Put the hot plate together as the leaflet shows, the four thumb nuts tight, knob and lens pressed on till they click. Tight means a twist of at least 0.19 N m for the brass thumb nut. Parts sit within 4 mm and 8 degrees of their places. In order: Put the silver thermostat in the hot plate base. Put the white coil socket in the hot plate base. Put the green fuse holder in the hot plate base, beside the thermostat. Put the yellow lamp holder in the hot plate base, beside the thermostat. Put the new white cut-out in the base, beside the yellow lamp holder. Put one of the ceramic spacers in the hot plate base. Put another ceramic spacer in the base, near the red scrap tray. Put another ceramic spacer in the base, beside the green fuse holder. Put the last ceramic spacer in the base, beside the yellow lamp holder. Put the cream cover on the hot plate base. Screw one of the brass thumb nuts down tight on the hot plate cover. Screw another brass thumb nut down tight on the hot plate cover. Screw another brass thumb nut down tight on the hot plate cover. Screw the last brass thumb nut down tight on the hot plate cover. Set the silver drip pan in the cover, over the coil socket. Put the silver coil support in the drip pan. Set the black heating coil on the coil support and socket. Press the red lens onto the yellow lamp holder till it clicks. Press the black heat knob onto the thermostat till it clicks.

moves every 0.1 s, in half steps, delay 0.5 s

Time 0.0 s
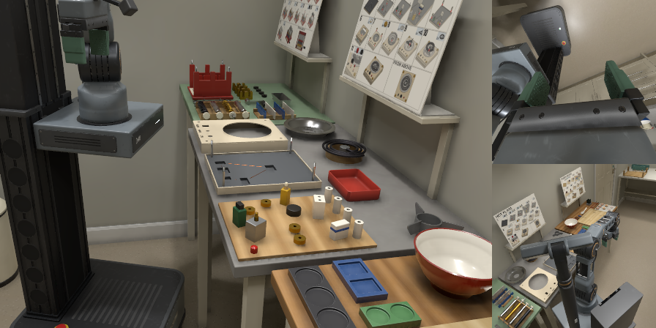C523 R421542479500600500487500401094e399483559

hold
B500500498
B500500491
B500500482
B500500472
B500500464
B500500455
R497500500 B500500448
B500500441
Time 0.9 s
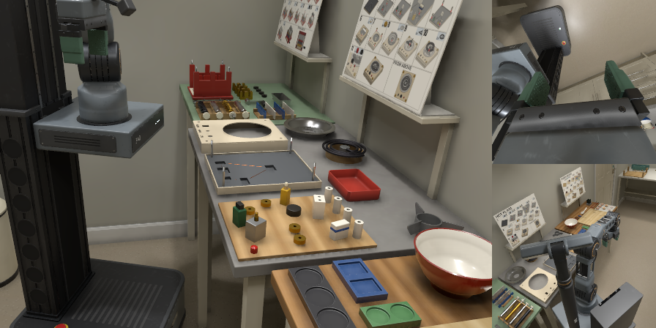C523 R419542479500600500486500401094e399483559

B500500435
B500500429
B500500424
B500500421
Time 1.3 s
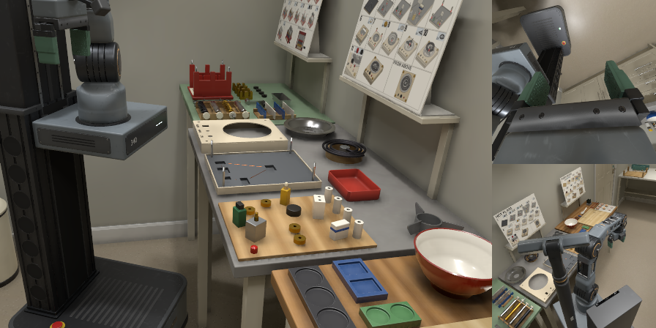C523 R409542475500600500475500403094e398483558

B500500418
B500500416
B500500414
B500500414
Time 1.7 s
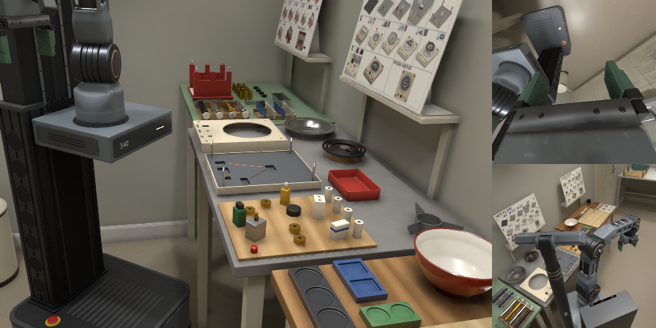C523 R390542472500600500457500410094e395483555

B500500415
B500500418
B500500421
B500500425
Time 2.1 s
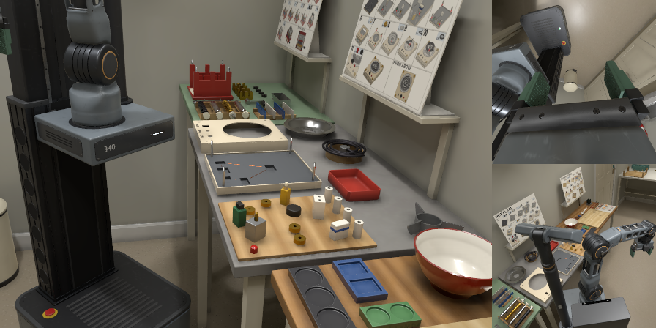C523 R366542473500600500436500423094e392483552

B500500429
B500500435
B500500442
B500500450
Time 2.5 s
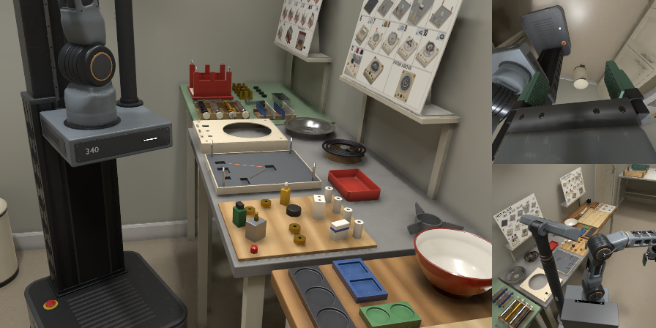C523 R343542479500600500420500441094e387483550

B500500458
B500500466
R502500499 B500500474
B500500483
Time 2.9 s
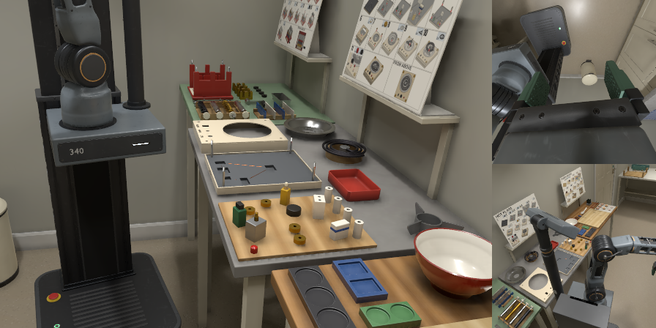C523 R325542489500600500409500458094e383483550

B500500492
B504500498
B512500501
B523500501
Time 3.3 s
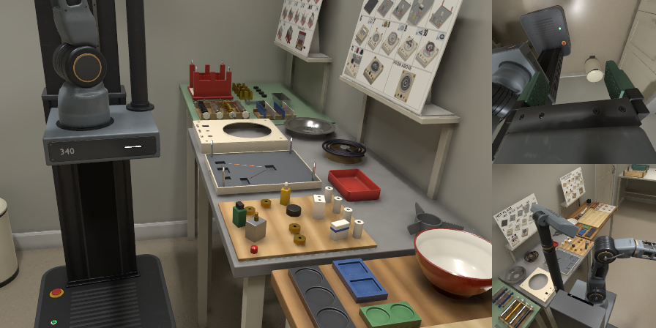C523 R316542496500600500405500469094e380483550

B533500501
B543500500
R500500497 B551500500
B558500500
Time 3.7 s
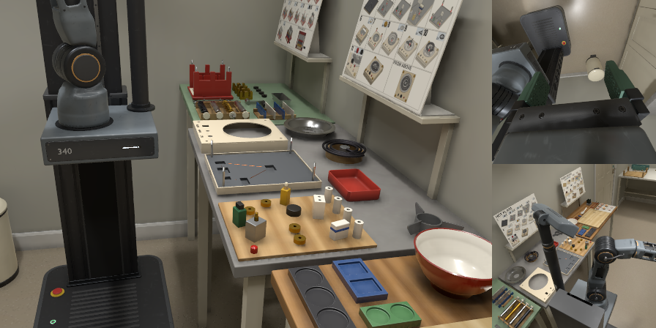C523 R315542497500600500404500471094e380483549

B563500500
B567500500
B570500500
B571500500
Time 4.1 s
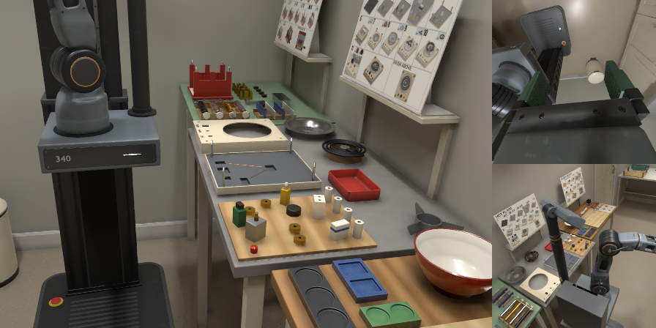C523 R319542483500600500404500471094e383483537

B569500500
B566500500
B562500500
B556500500
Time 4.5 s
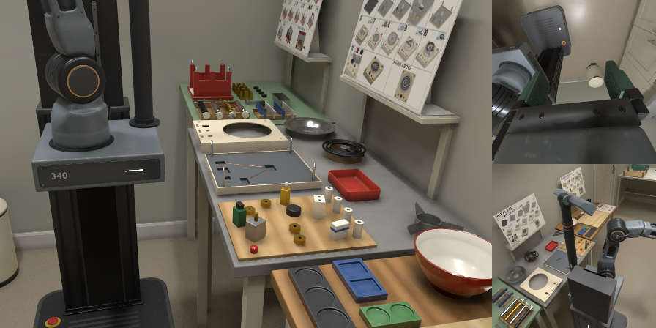C523 R327542457500600500404500471094e391483512

B549500500
B540500500
B530500500
B520500500
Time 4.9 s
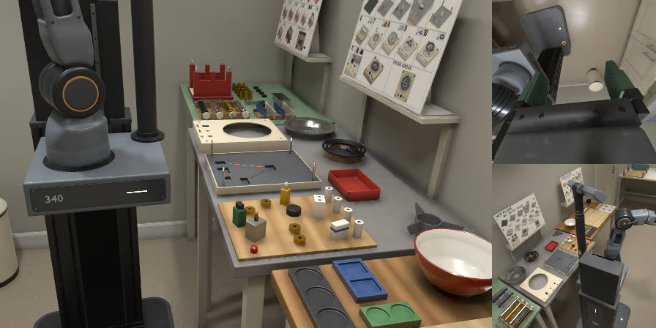C523 R335542429500600500404500471094e399483484

B510500500
B502500502
B499500508
B500500516
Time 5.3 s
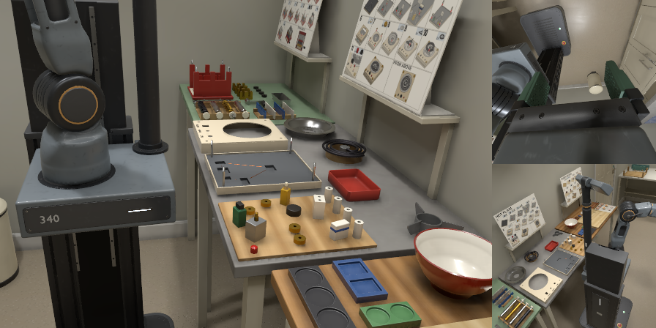C523 R341542410500600500404500471094e405483464

B500500525
B500500532
R501500502 B500500539
R502500499 B500500545
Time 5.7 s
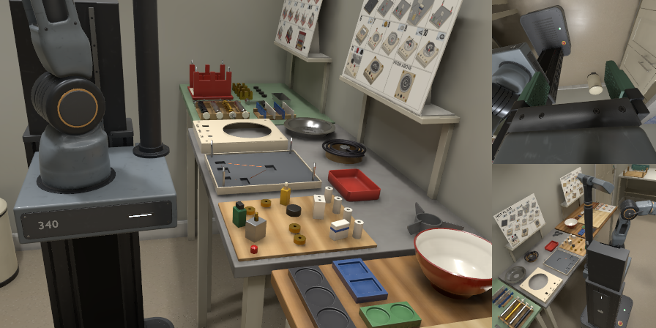C523 R342542407500600500404500471094e407483459

B500500551
B500500557
B500500563
B500500568
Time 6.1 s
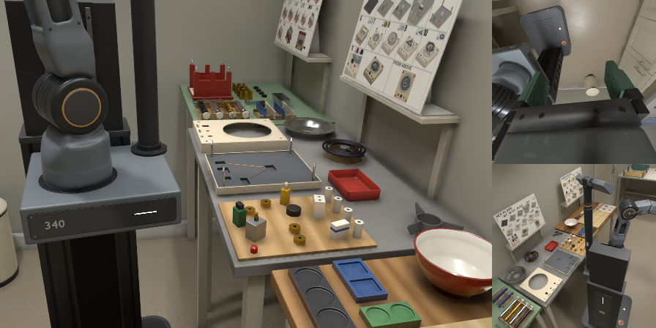C523 R348542402500600500407500464094e408483459

B500500572
R502500499 B500500576
B500500579
B500500582
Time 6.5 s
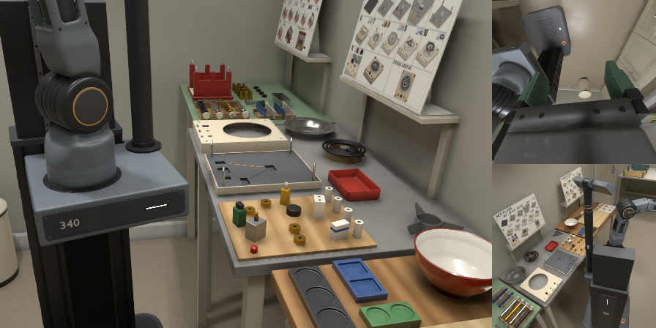C523 R361542393500600500414500450094e411483459

B500500585
B500500587
B500500588
B500500588
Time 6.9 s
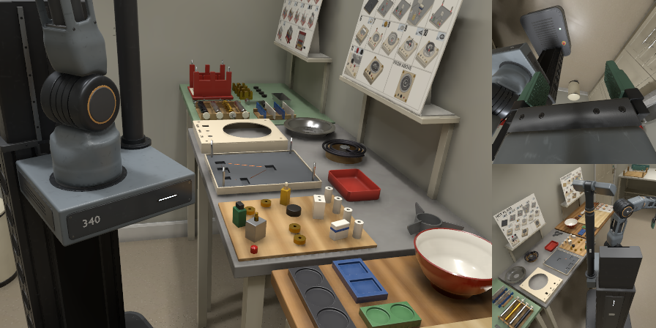C523 R380542385500600500426500433094e415483460

B500500588
B500500586
B500500584
B500500582
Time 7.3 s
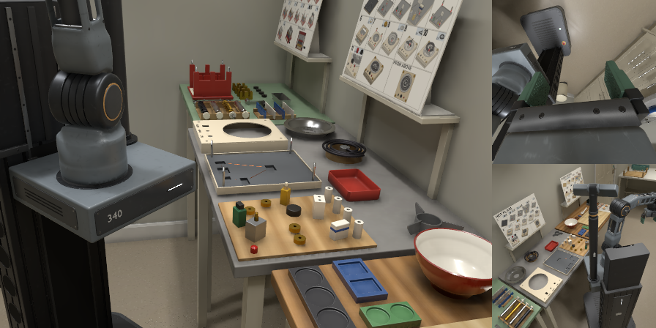C523 R404542380500600500445500416094e419483462

B500500580
B500500576
B500500571
B500500566
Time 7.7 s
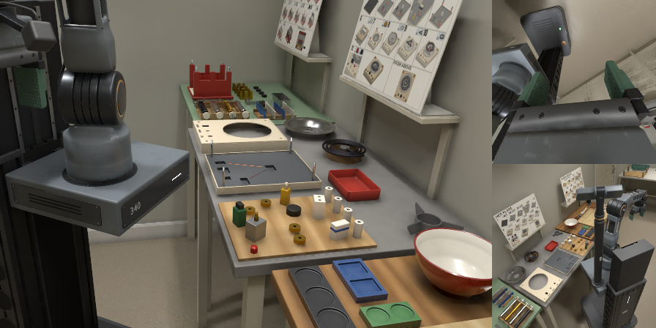C523 R429542382500600500468500405094e423483465

B500500562
B500500556
B500500550
B500500543
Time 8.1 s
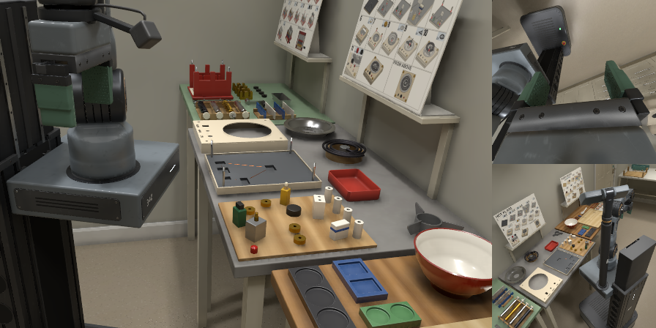C523 R451542389500600500490500400094e426483468

R497500500 B500500536
B500500529
B500500522
B500500514
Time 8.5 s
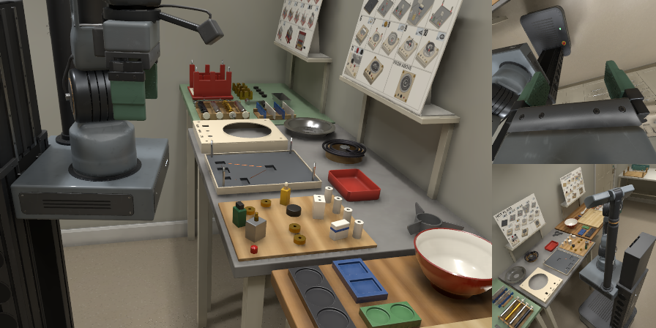C523 R466542398500600500508500400094e428483472

B500500507
R499500498
hold
hold
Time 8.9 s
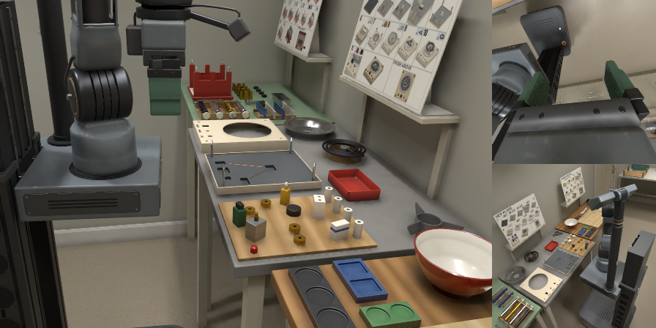C523 R473542404500600500518500402094e429483474

R510516510500496500500
R520534522500492500500
R535556536500484500500
R545570547500476500500
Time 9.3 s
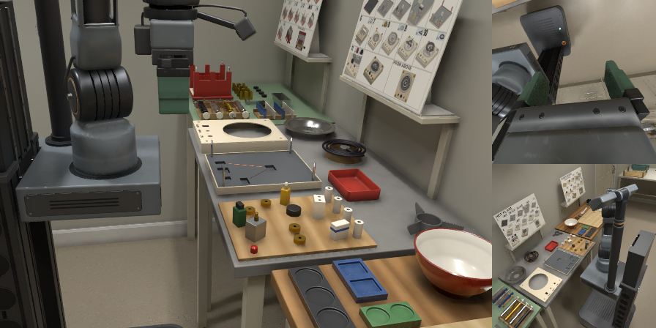C523 R475542405500600500520500402094e429483474

R549580553500470500500
R551580555500470500500
R551582555502470499500
R552582554502468499500
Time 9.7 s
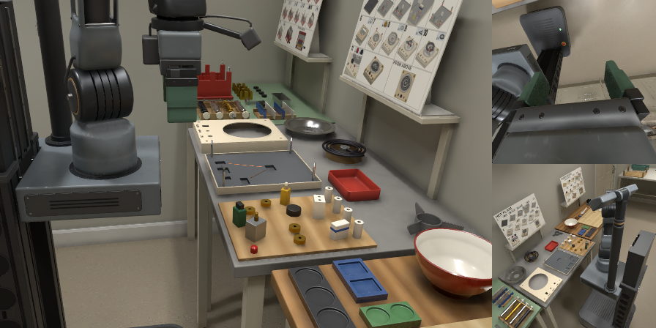C523 R477547408500600500524500403094e429483475

R552584554499468498500
R552582554499470498500
R549578553502472499500
R545570547502474499500
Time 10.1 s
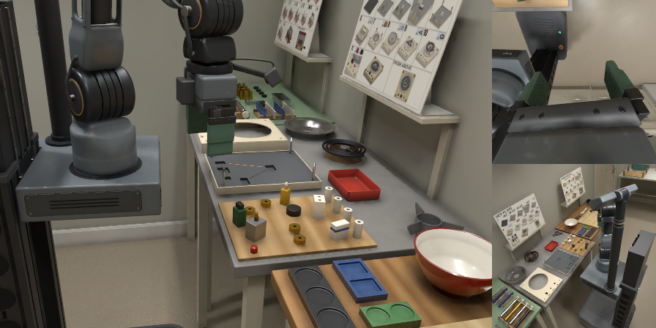C523 R488563419499600500543500410094e432483474

R535556536500480500500
R524542527499488498500
R513528515
R503516505
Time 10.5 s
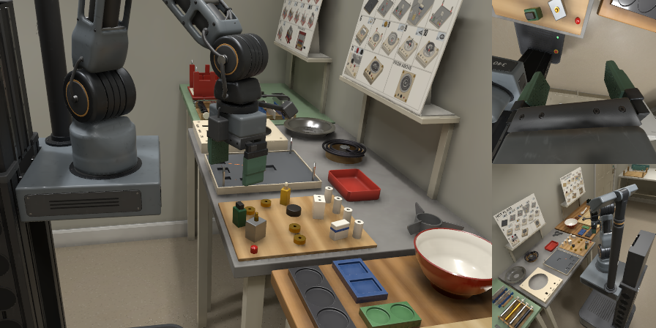C523 R499581430500600500562500422094e440485470

R502506499
hold
R500500500
hold
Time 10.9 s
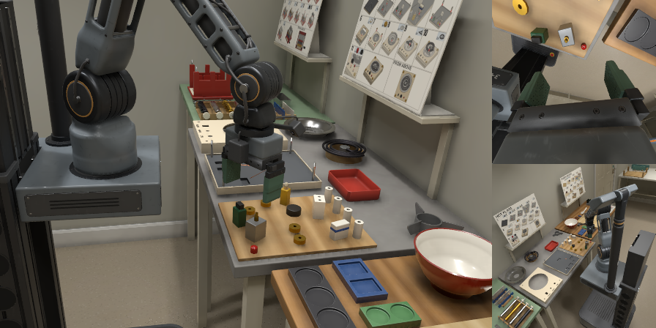C523 R505592437500600499572500430094e448488468

R500500500
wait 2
B501500501
B504500501
B505500500
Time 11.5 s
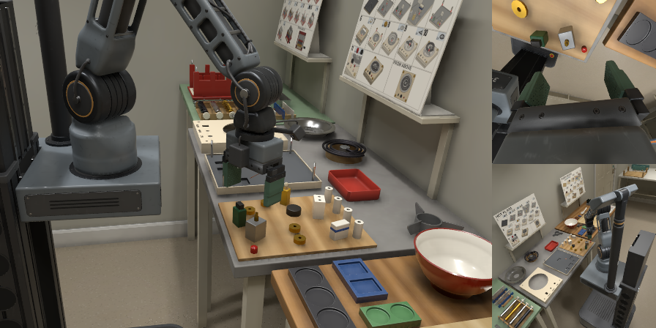C523 R505593437500600500571500430094e450488468

hold
hold
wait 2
R501480504500498500460
R498468511500498500460
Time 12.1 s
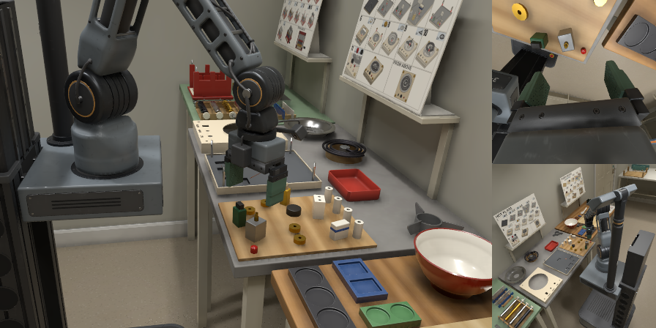C523 R507593438500600500572500430094e451488468

R498504518500498500460
R499554523501498502460
R500572514501498502460
R499560506500498500468
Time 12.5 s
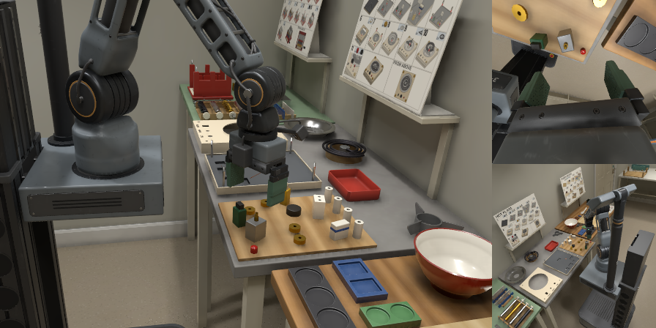C523 R507593438500600500572500430094e451488468

R498540501
R500524500
R500510500
hold
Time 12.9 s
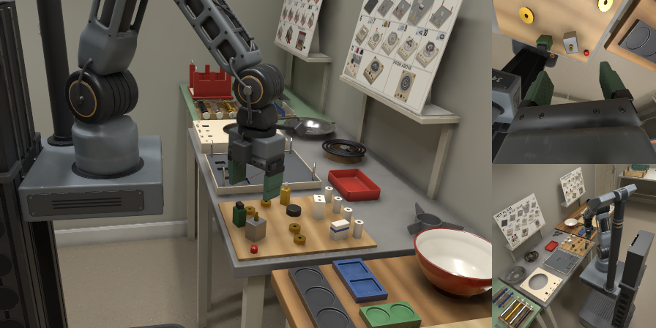C523 R507595441500600500573500431074e452488469

hold
R500500500
hold
hold
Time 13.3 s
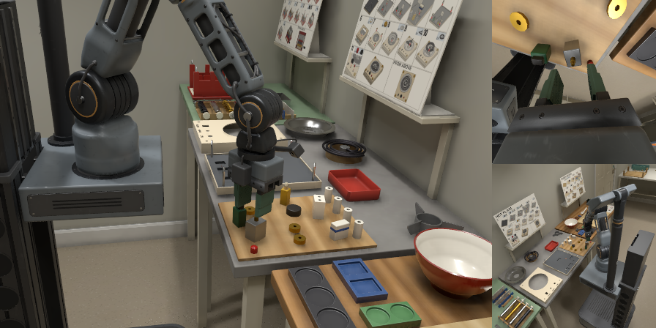C523 R507604442500600500573500432042e457491466

R506514505500502500500
R510528510
R511542512
R509548509
R505542504
R501530502
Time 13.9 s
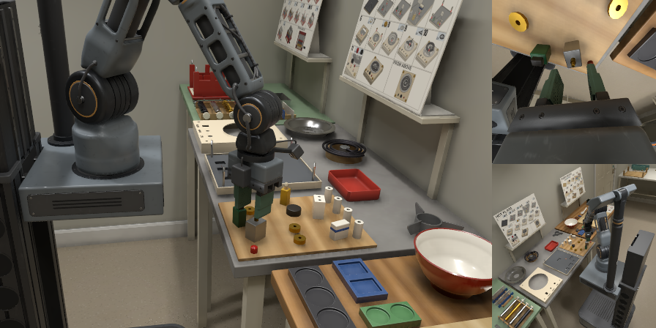C523 R507605442500600500573500432042e458491466

R500516500
hold
hold
R500498500499500498460
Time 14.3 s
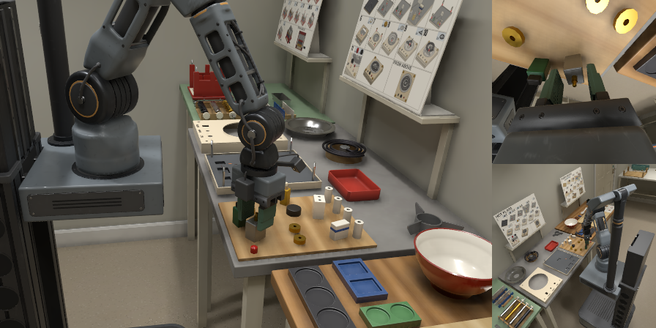C523 R509614444500600500573500431042e464495464

R500498500500500500460
R500500500500500500460
hold
hold
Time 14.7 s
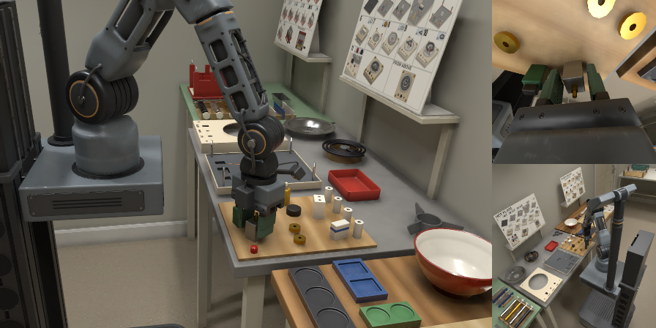C523 R509617444500600500573500431042e467497463

R500500500500500500464
hold
hold
hold
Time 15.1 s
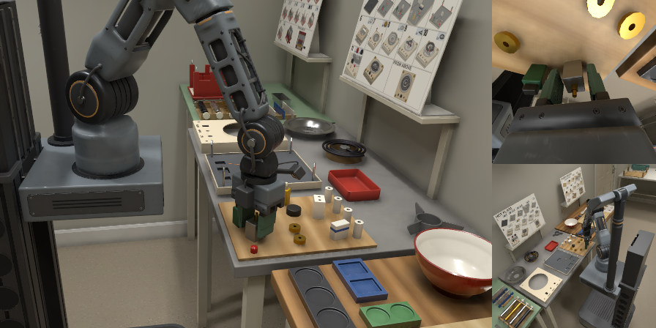C523 R509617444500600500573500431040e466497463

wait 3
R500492500
R500480500
R500462500
R498446504
R494430523500492500500
R489426547500484500500
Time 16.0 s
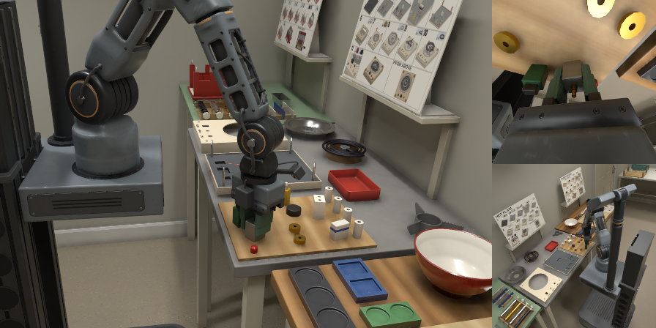C523 R509617444500600500573500431027e467497463

R482448571500474500500
R478476587501466502500
R476494595501462502500
R476498598501460502500
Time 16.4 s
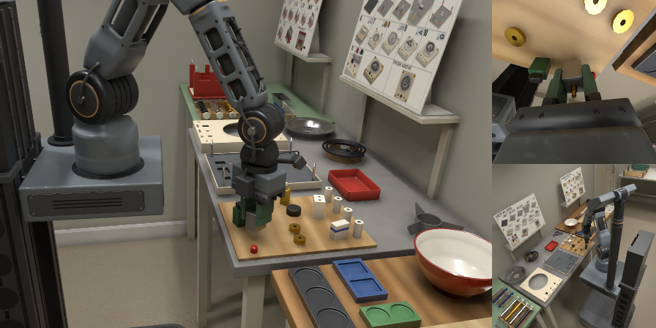C523 R509609444500600499573499431027e462493466

R474500596502460499500
R474500596502462499500
R474502596501462502500
R476502598501460502500
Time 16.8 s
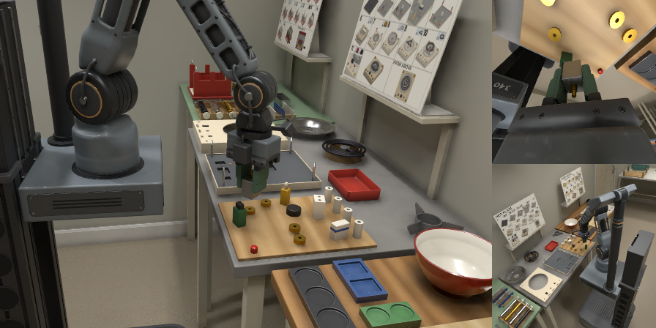C523 R505599457500600499583499445027e451487474

R476500598503460500500
R473500597502460499500
R473500597500462500500
R474504596501462502500
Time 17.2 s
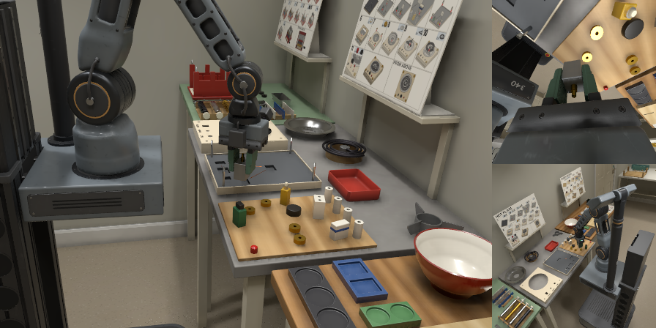C523 R500598477501600499595499470027e445485481

R477518592501468502500
R478536584503476500500
R486548556503486500500
R494550526
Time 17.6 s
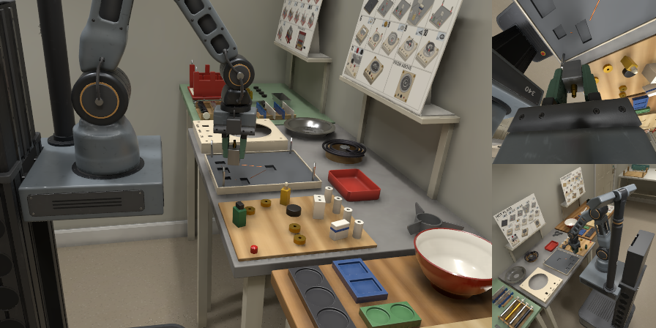C523 R495598497501600499600499498027e442484486

R499540506
R500528500
R500514500
hold
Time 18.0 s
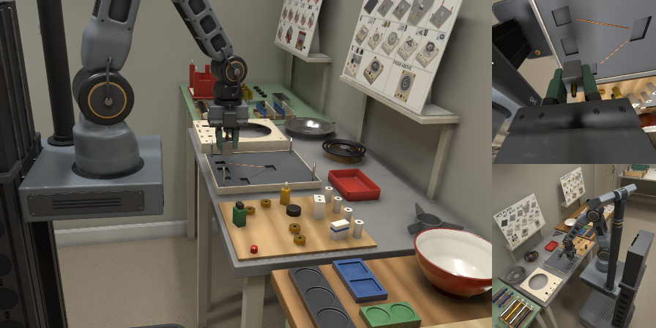C523 R490602516501600499598500521027e444486492

hold
hold
hold
R497506495
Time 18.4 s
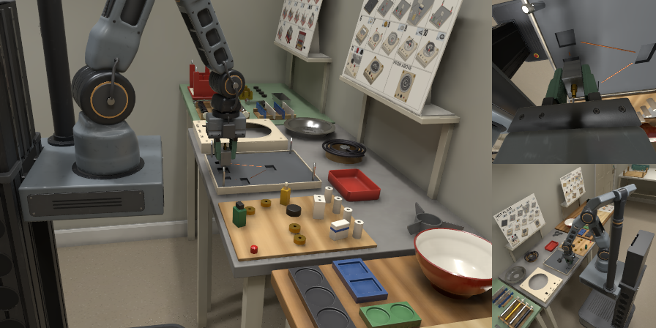C523 R489610520500600500597500523027e451489497

R496510491
R496512491
R498512494
R499512498
R500512500
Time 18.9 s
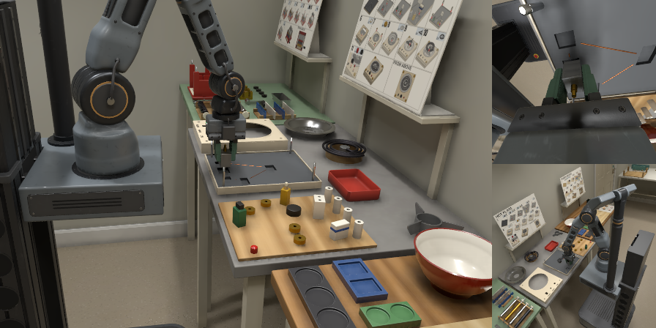C523 R489611520500600500597500523027e452489498

R500508500499500498500
hold
R500508500500500500500
hold
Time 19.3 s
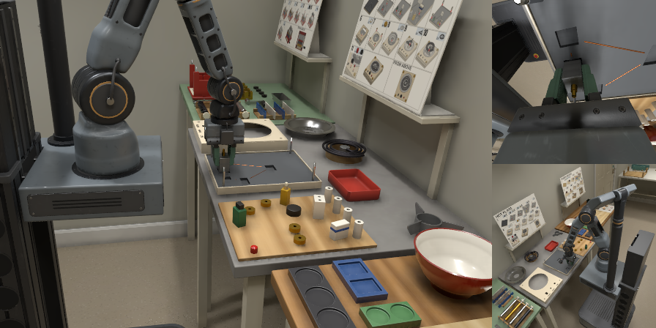C523 R488614518500600500597500523027e453490498

hold
R500502500
R500508500500500500515
R500506500500500500510
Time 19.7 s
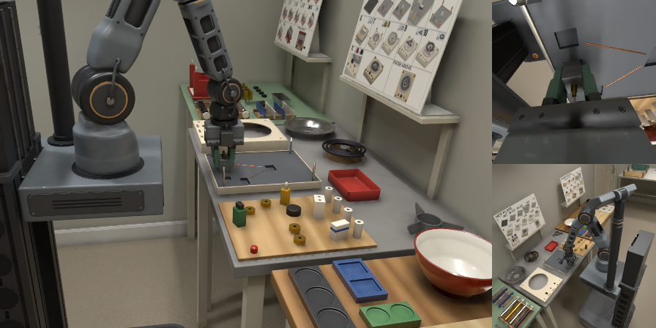C523 R488615518501600500597499523027e454490499

hold
hold
hold
hold
hold
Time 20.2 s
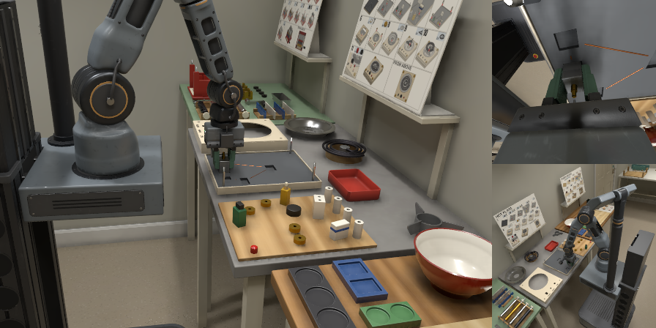C523 R488616518500600500597500523027e456491500

hold
hold
R500482500
R500462500
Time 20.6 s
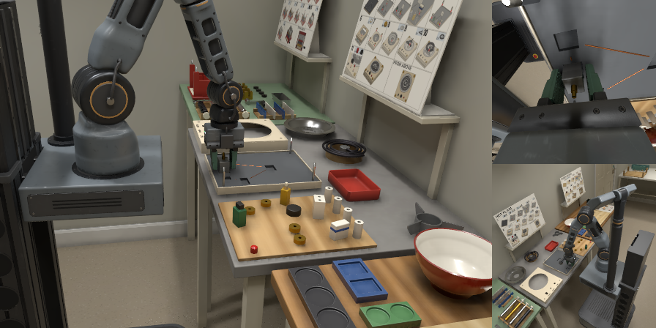C523 R488616518500600500597500523037e456491500

R500452500
R503452498500502500511
R512446489500510500500
R524440478500522500500
R543452460500542500500
R558472447501560502500
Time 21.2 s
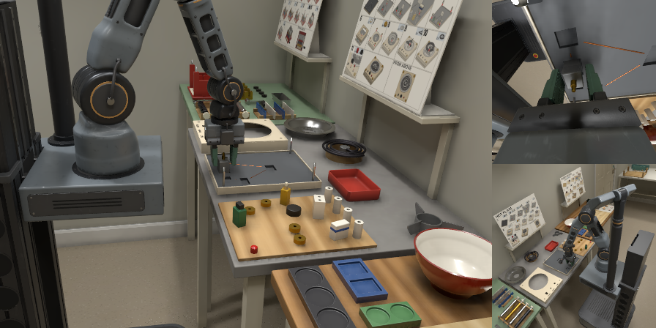C523 R488612518501600500597500523037e452489498

R565490440500570503500
R566498437498572501500
R566500437499572498500
R566502437499572498500
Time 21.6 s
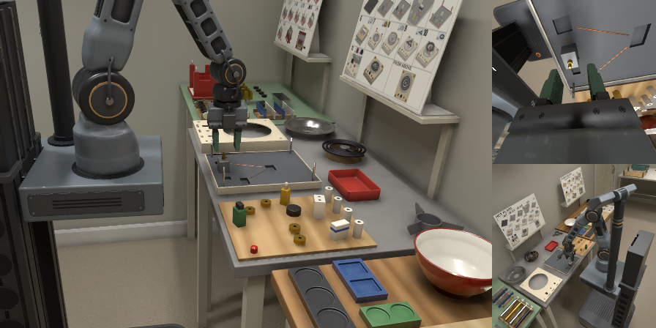C523 R491601516501600500599499516047e444485492

R567502439500572500500
R565502440500572500500
R565502440500572500500
R564502438499572498500
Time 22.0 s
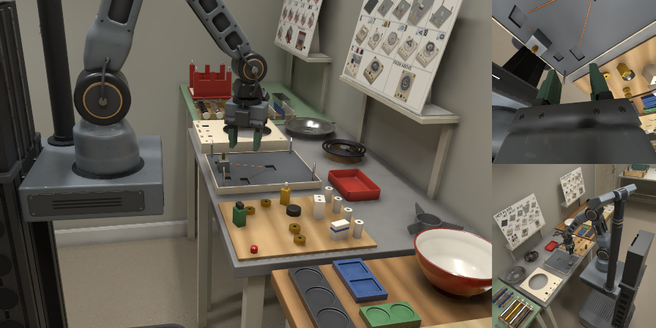C523 R503597504500600500595500469048e448486488

R566502437499572498500
R567502439499570498500
R565506440500566500500
R560512443500556500500
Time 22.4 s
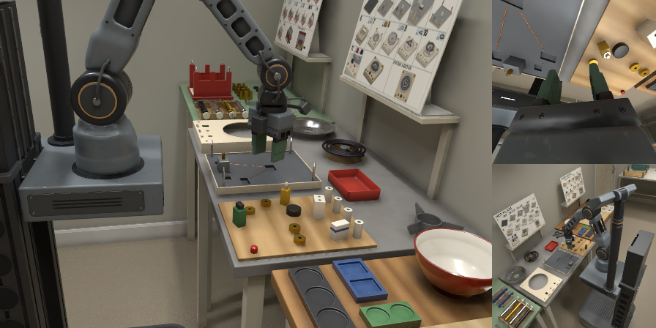C523 R517597491500600500567500425048e457489485

R545524459499534498500
R524534478499514498500
R507532493
R502522499
